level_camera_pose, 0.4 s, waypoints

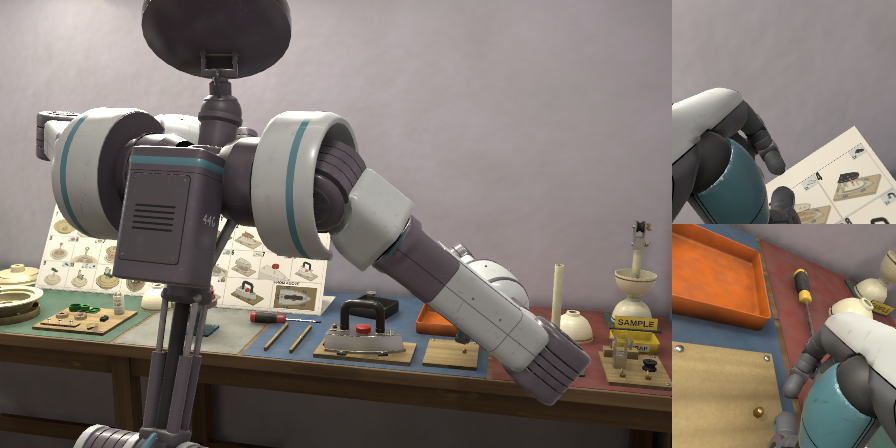R 338 633 1663, 0 100 0, 69 0 72, 7, tips 24 38 133, 27 78 135, 9 54 93. L -162 334 2026, 11 93 35, -29 37 -88, 5, tips 25 -40 134, 26 -77 136, 9 -54 92. Base. Camera 677, 0 20 98, 100 0 0
R584658666500600500569500572007t500500500i500500500m500500500 L459583757511593535471537412005t500500500i500500500m500500500 B500500500

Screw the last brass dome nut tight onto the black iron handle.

R581668669501600500582500557007 L460584757512593535470536412005t500501500m500500499
